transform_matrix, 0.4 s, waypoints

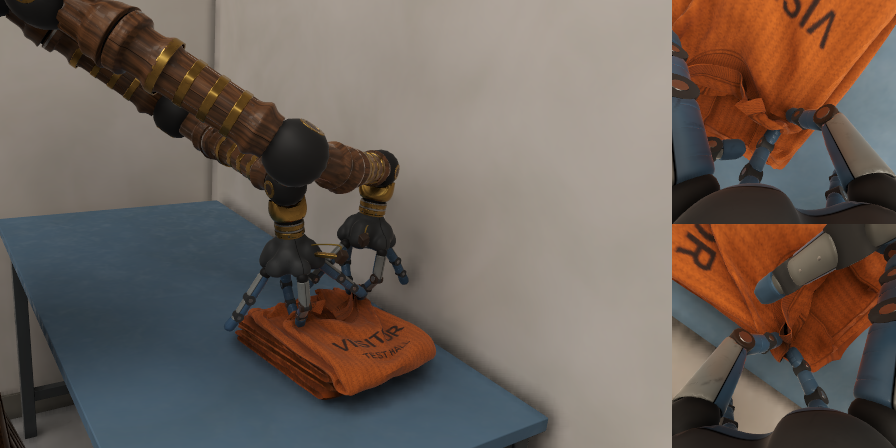R 708 -277 910, -13 0 -99, -3 100 0, 15, tips 0 -17 179, 146 0 158, 0 18 179, -146 0 157. L 526 -317 901, 14 -3 -99, -21 -98 0, 17, tips 0 17 179, 147 0 157, 0 -19 179, -141 0 162. Base. Camera -154 -1361 1489, 56 77 -30, 82 -57 7
right matrix: -0.991 -0.031 -0.133 0.708 -0.031 1.000 -0.003 -0.277 0.133 0.001 -0.991 0.910; gripper: 0.015; thumb: 0.000 -0.017 0.179; index: 0.146 0.000 0.158; middle: 0.000 0.018 0.179; ring: -0.146 0.000 0.157
left matrix: 0.968 -0.211 0.136 0.526 -0.209 -0.977 -0.031 -0.317 0.139 0.001 -0.990 0.901; gripper: 0.017; thumb: 0.000 0.017 0.179; index: 0.147 0.000 0.157; middle: 0.000 -0.019 0.179; ring: -0.141 0.000 0.162
base: 0.000 0.000 0.000

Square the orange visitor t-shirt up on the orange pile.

right gripper: 0.000; thumb: 0.000 -0.009 0.179; middle: 0.000 0.008 0.179
left gripper: 0.001; thumb: 0.000 0.009 0.179; index: 0.146 0.000 0.158; middle: 0.000 -0.010 0.179; ring: -0.146 0.000 0.157
